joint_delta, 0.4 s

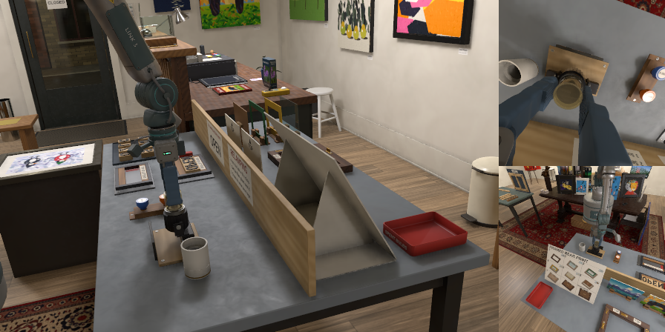R joints -6 53 105 0 21 24, 557 51 128, 1 0 -100, 31 95 0, 41. Torso joints 389. Base. Camera 202 -875 559, 50 79 -36, 83 -55 -7

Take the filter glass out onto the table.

R500437522504542497494 B500500500
